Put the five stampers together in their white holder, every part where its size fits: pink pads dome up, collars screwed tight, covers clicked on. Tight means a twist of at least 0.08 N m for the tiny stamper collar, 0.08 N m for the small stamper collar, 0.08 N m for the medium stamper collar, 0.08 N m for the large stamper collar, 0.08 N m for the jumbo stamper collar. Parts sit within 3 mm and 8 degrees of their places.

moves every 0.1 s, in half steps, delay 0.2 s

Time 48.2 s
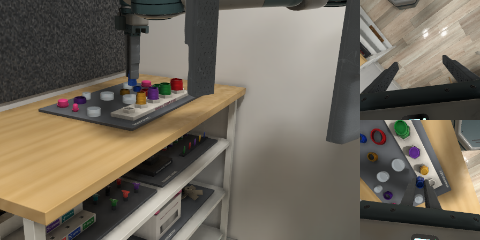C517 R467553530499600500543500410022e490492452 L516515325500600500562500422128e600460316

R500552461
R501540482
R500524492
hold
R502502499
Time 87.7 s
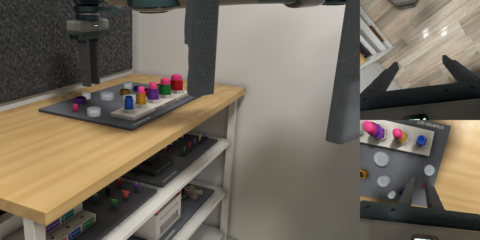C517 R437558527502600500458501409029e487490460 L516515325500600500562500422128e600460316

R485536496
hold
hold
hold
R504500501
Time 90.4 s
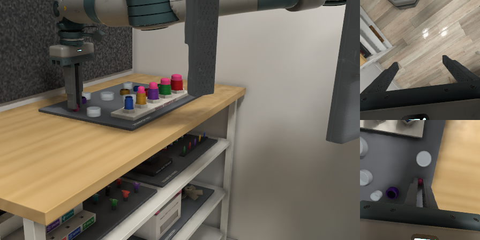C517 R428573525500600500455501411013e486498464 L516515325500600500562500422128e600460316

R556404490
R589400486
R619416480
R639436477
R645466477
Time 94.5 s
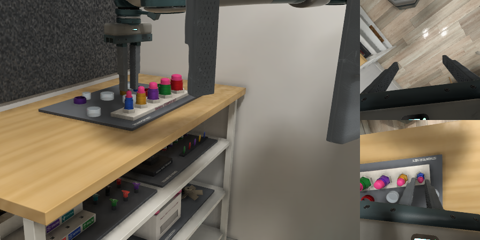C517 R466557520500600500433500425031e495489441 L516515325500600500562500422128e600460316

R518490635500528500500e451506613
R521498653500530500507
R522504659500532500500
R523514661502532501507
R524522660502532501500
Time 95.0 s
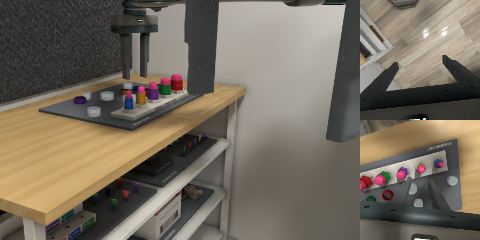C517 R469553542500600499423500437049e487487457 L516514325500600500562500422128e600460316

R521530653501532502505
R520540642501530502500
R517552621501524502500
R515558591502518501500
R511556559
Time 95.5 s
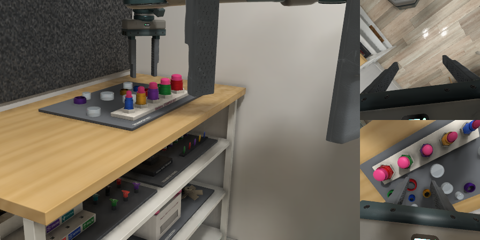C517 R472559571500600499411500454061e481489486 L516515325500600500562500422128e600460316

R506546531502506501500
R505532514502502501503
hold
hold
R502500501
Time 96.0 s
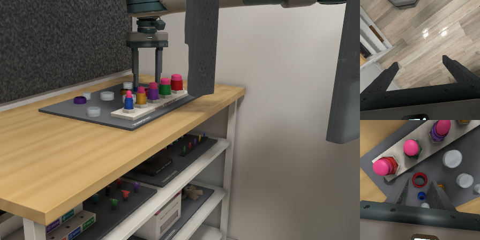C517 R474569581500600500408500460064e481494498 L516515325500600500562500422128e600460316

hold
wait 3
R502504499
R502512499
R502520499
R502526501
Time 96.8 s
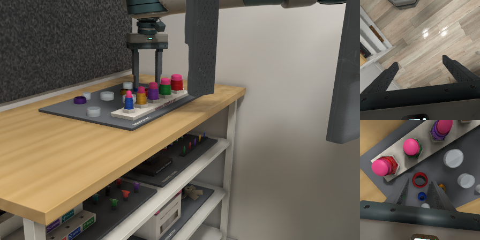C517 R474570581500600500408500460064e481495498 L516515325500600500562500422128e600460316

R502524501
R502518501
R502510501
hold
hold
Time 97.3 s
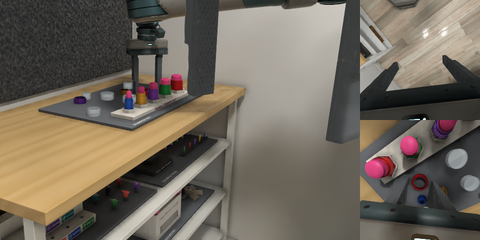C517 R474575581500600500408500460064e482497498 L516515325500600500562500422128e600460316

R504498499499502502460
R504498499499502502460
R502498499499500502460
R502498501500500500490
R502498501500500500490
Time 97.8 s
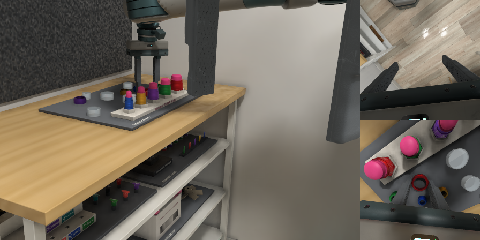C517 R474575581500600500408500460047e482498498 L516515325500600500562500422128e600460316

R502498501500500500490
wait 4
R502486499e499502496
R504470499500496500500e498494493
R508442500500480500500e496480491
R516418500500460500500e496470493
R529406501500426500500e496468499
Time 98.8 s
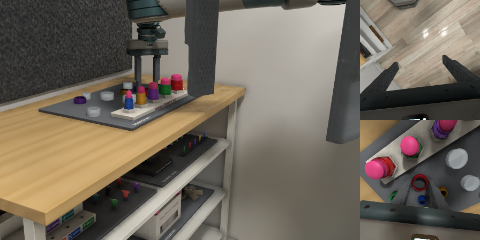C517 R474574581500600500408500460047e482497498 L516515325500600500562500422128e600460316

R541410503500396500500e497472495
R547424502500374500500e498480499
R551440501500366500500e499492502
R551456501500362500500
R551466501500358500500
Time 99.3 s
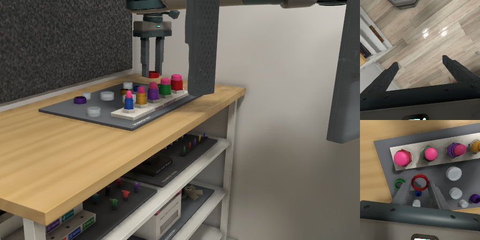C517 R479559582499600500438500422047e481492497 L516515325500600500562500422128e600460316

R551476501500356500500
R553482502500356500500
R553488502500356500500e502516509
R553494504502356501500e502522507
R551506503502358501500e503528505
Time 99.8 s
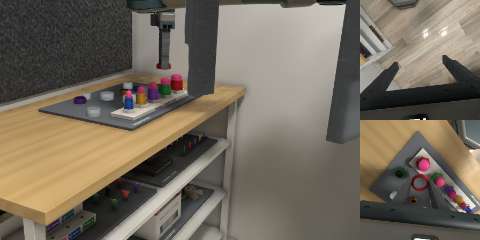C517 R488552582499600500526500403047e481491499 L516515325500600500562500422128e600460316

R547516502500368500500e503532503
R535522501501402498500e504528501
R523524500501440498500
R513518499
hold
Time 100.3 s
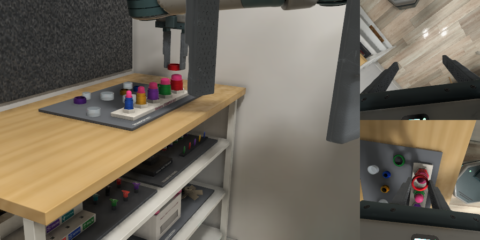C517 R497554583500600500592500460047e482496501 L516515325500600500562500422128e600460316

hold
hold
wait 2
R502502499499500502500
R502504499
R502508499
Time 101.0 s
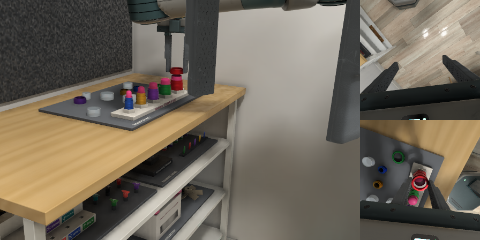C517 R498556583500600500596500471047e482498501 L516515325500600500562500422128e600460316

R502510501
R502512501
R502512501
R502512499
R502512499
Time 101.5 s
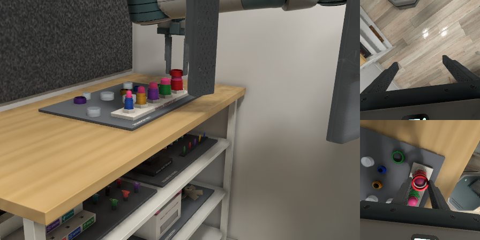C517 R498558583500600500596500471047e482498501 L516515325500600500562500422128e600460316

R502512499
R502510501
R502510501
R502508501
hold
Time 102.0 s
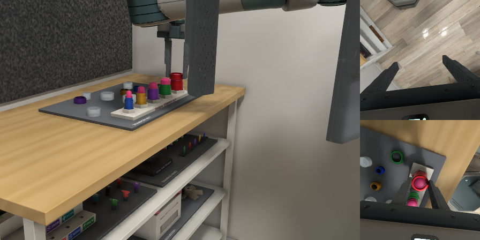C517 R498561582500600500596500471047e482499500 L516515325500600500562500422128e600460316

hold
hold
hold
R502502499500518500500
R502504499500542500500
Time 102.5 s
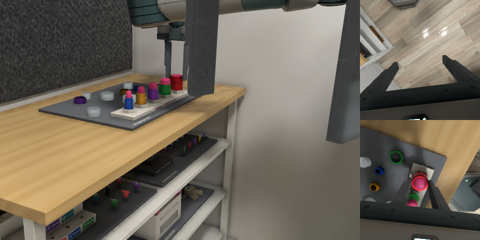C517 R498562582500600500596500471047e482500500 L516515325500600500562500422128e600460316

R502504501500582500500
R502500501500614500500e497484495
R502500501500638500500
R502500501498650499500
R504500501498656499500
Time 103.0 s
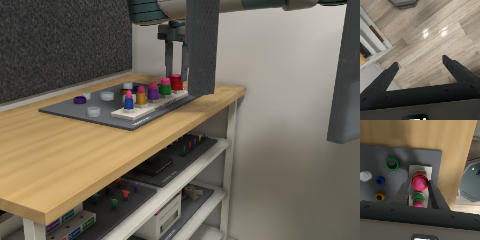C517 R498563582500600500581500442047e482498500 L516515325500600500562500422128e600460316

R504500499498656499500e497478497
R504500499500658500500
R504500499500658500500
R504500499498658499500
R504500499498656501500e498482499
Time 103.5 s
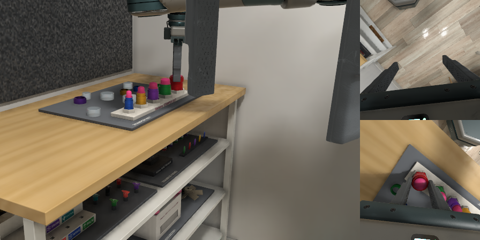C517 R498563583500600500494500400047e481494500 L516515325500600500562500422128e600460316

R504500499498656501500
R502500499498654499500
R502500499498634499500
R502500499498608499500
R502500499499570502500
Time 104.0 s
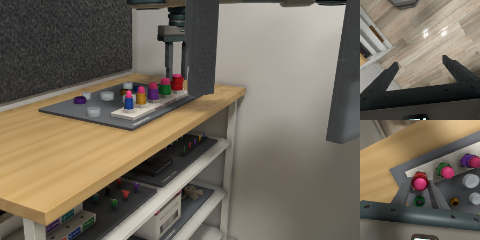C517 R498563583500600500411500455047e481490501 L516515325500600500562500422128e600460316

hold
hold
hold
hold
hold
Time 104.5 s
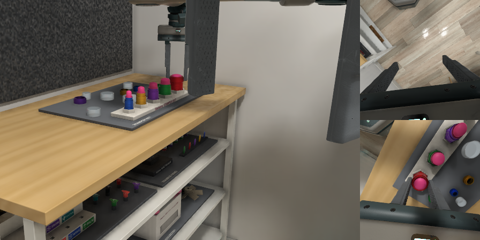C517 R498563583500600500400500502047e481488501 L516515325500600500562500422128e600460316

R502500499500500500514
R502500499500500500511
R502500499
hold
R504498499499496502500
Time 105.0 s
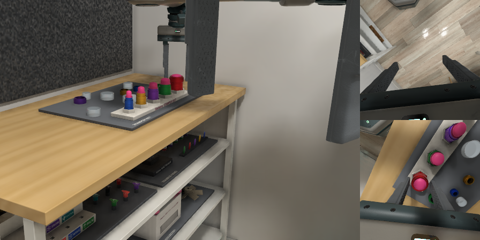C517 R498563583500600500400500502058e481488501 L516515325500600500562500422128e600460316

R502498499499480502500
R502498501500458500500e501514496
R502498501500420500500
R502498501500386500500
R502498499500362500500
R502498499500350500500
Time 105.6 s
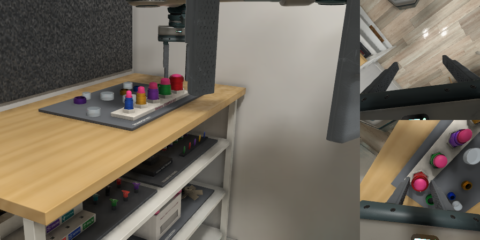C517 R498563583500600500401500484058e481489501 L516515325500600500562500422128e600460316

R502496501500346500500e502524494
R502496501500344500500
R502498501500344500500
R504498501501344502500
R504498499501344502500e503524497
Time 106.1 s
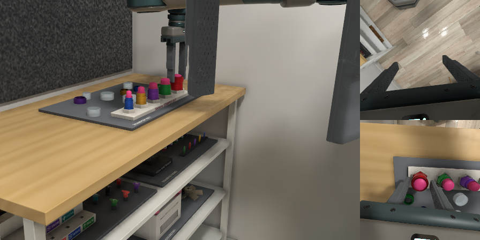C517 R498563582500600500456500410058e481492500 L516515325500600500562500422128e600460316

R502496499499344502500
R502498499502344501500
R502498501502344501500e504532493
R502498501502344501500
R502498501500340500500
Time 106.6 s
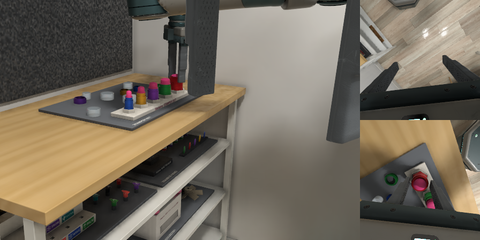C517 R498563582500600500555500417058e482496500 L516515325500600500562500422128e600460316

R502498499500338500500e507536498
R502498499500336500500
R502498499500336500500
R502498501499336502500e508540500
R502498501499348502500e504522499
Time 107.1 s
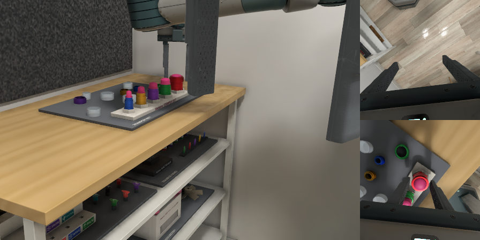C517 R498563583500600500600500497058e483503500 L516515325500600500562500422128e600460316

R504498501499370502500e499496498
R502496499499404502460
R502496499500442500460
R502498499500472500460
R502498501500490500490
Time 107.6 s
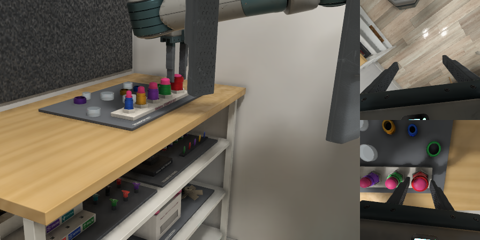C517 R498563583500600500551500586058e483505501 L516515325500600500562500422128e600460316

R502498501500518500490
R502498501500562500490
R502498501500606500500
R502498501500636500500
R502498499500648500500
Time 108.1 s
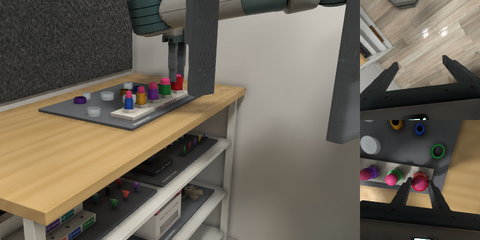C517 R498563582500600500549500587047e483504501 L516515325500600500562500422128e600460316

R502498499500652500500e495474495
R502498499500654500500
R502498499500654500500
R502498499498654499500
R502498499498654499500
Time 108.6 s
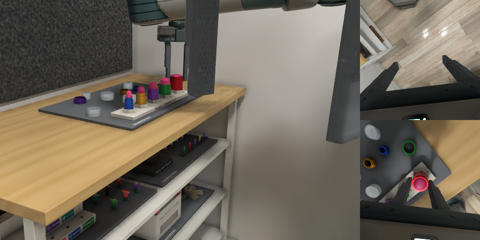C517 R498563583499600500599501512047e482498500 L516515325500600500562500422128e600460316

R502498499498656499500e498482499
R502498499498656499500
R502498499498656499500
R502498499498654499500
R502498499498654499500
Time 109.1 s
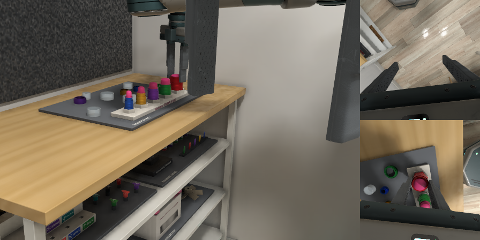C517 R498563583500600500561500421047e481494500 L516515325500600500562500422128e600460316

R502498499498654501500
R502498499499654502500e499482498
R502498499499654502500
R502498499498654501500
R502498499498654501500e499488502
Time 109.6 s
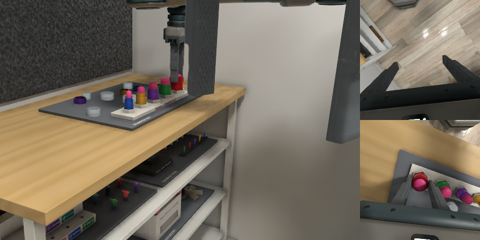C517 R498563583500600500464500407047e481489500 L516515325500600500562500422128e600460316

R502498499498644501500
R502498499498624499500
R502498501500592500500
R502498501500556500500
hold
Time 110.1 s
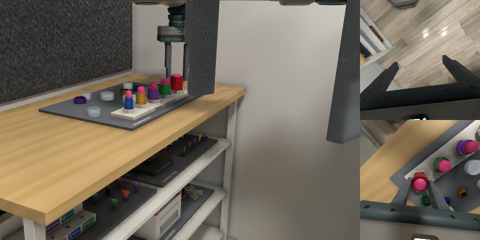C517 R498563583500600500402500478047e481487501 L516515325500600500562500422128e600460316

hold
hold
hold
hold
R502498499499500502515
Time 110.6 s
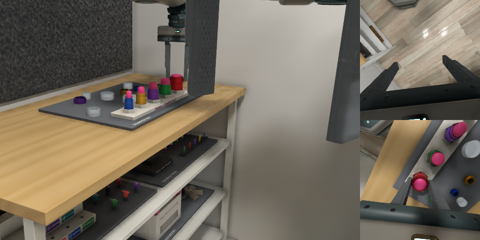C517 R498563583500600500400500503047e481486501 L516515325500600500562500422128e600460316

R502498499499500502511
R502498499
hold
R502498501500490500500
R502498501500472500500
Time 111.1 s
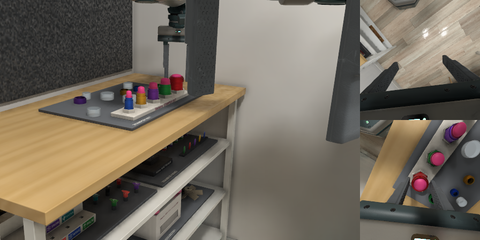C517 R498563582500600500400500503058e481486501 L516515325500600500562500422128e600460316

R502498501500442500500
R502498499500406500500
R502496499500376500500e501518496
R502496499502356501500
R502498501502348501500
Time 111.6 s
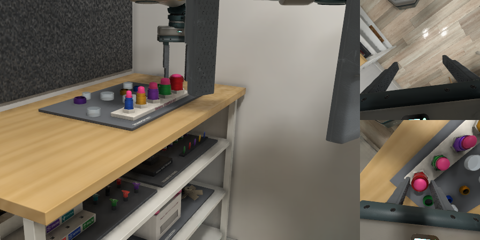C517 R498564583500600500404500471058e481486501 L516515325500600500562500422128e600460316

R502498501502344501500
R502498501500344500500
R502498501500344500500e502524494
R502498501500344500500
R504498501500344500500
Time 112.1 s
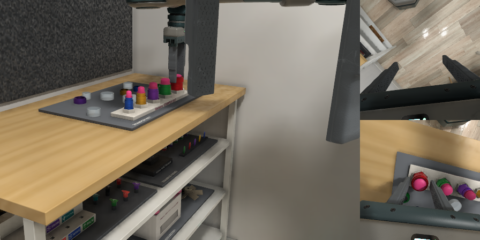C517 R498563582500600500474500403058e481489500 L516515325500600500562500422128e600460316

R502498499500344500500
R504498499499344502500e502522494
R504498499499344502500
R504496501499344502500
R502496501501344502500e503530495
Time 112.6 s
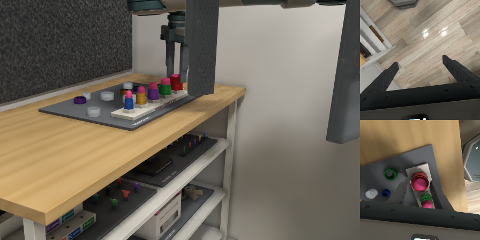C517 R498564582500600500570500429058e481493500 L516515325500600500562500422128e600460316

R502496501502342501500
R502498499502340501500
R502498499502338501500
R502498499500338500500
R502498501499354502500e506532500
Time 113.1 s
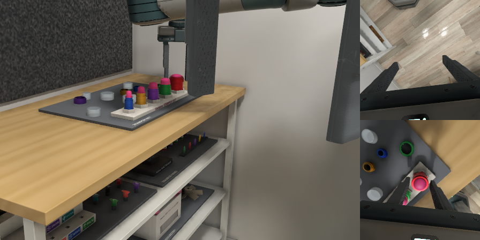C517 R498563583500600500597500525058e482499500 L516515325500600500562500422128e600460316

R502498501500378500460
R502498501500416500460
R502498499500452500490
R502498499499478502490
R502498499499494502490
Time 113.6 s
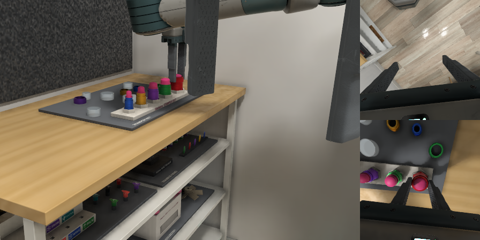C517 R498563583500600500546500589047e483504500 L516515325500600500562500422128e600460316

R502498499500532500500
R502498499498578499500
R502498499498618499500
R502498501500640500500
R502498501500650500500e495476495
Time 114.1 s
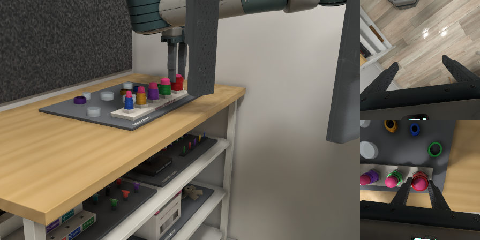C517 R498563582500600500559500581047e483504500 L516515325500600500562500422128e600460316

R502498501500652500500
R502498501500654500500
R502498501500654500500
R502498501500654500500
R502498501500654500500e497476497
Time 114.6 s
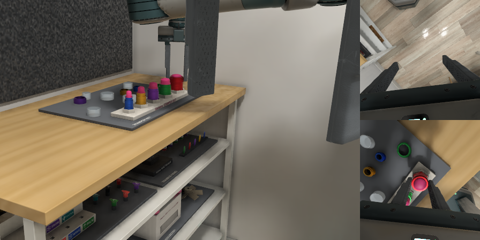C517 R498563582500600500600500495047e482498500 L516515325500600500562500422128e600460316

R502498499500656500500
R502498499499656502500
R502498499499656502500e499484498
R502498499499654502500
R502498499498654499500
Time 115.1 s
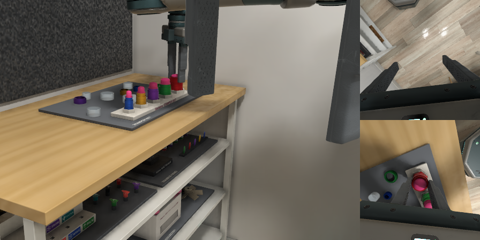C517 R498563583500600500547500412047e481493500 L516515325500600500562500422128e600460316

R502498499498654499500
R502498499498654499500
R502498499498654501500e499486498
R502498499499654502500
R502498499500654500500
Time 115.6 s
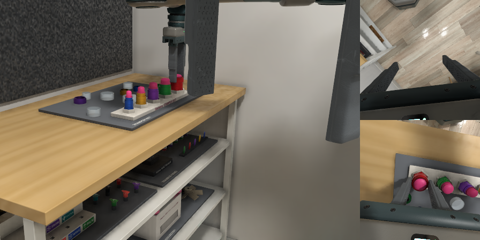C517 R498563583500600500449500414047e481489500 L516515325500600500562500422128e600460316

R502498499498638499500
R502498499498616499500
R502498499498580501500
hold
R502498499499520502500
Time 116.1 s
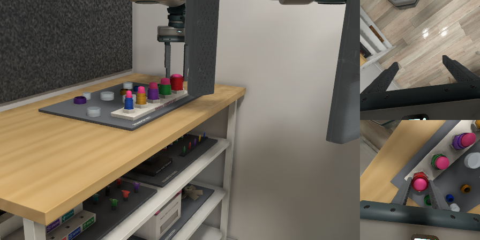C517 R498564583500600500401500489047e481486501 L516515325500600500562500422128e600460316

hold
R502498499500502500500
hold
hold
R502498499500500500514
R502498499500500500511
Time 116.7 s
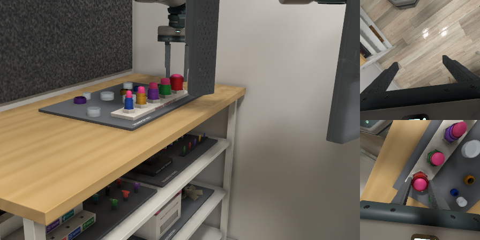C517 R498564583500600500400500503047e481485501 L516515325500600500562500422128e600460316

hold
R502498501500486500500
R502498501500466500500
R502498501500430500500e501510498
R502498501499394502500
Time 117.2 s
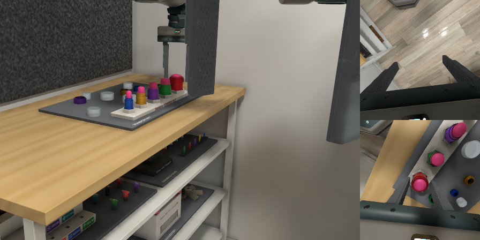C517 R498564582500600500400500502058e481486501 L516515325500600500562500422128e600460316

R502498501499368502500e501518498
R502496501500354500500
R504498501500348500500
R502498499502344501500
R504498499500344500500e502522494
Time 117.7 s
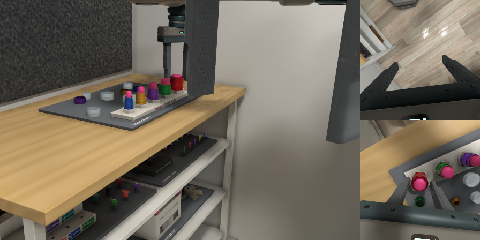C517 R498564582499600500420499440058e481488501 L516515325500600500562500422128e600460316

R502498499500344500500
R502498501500344500500
R502498501502344501500
R502498499499344502500e502528492
R502496499499344502500
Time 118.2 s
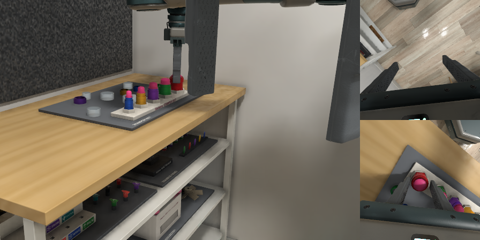C517 R498564583500600500510500401058e481491501 L516515325500600500562500422128e600460316

R504498501500344500500
R502498501502344501500
R502498501502344501500
R502496499499344502500e503528495
R502496499499344502500
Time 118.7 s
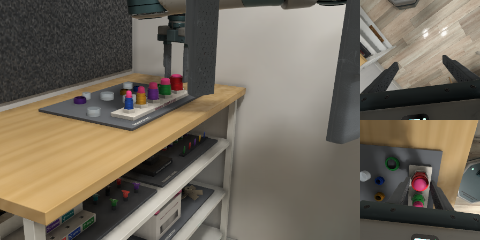C517 R498564583500600500591500459058e482496500 L516515325500600500562500422128e600460316

R504498501500342500500
R502498501500342500500
R502498501500358500500
R502498499499384502460e505528497
R502498499499424502460
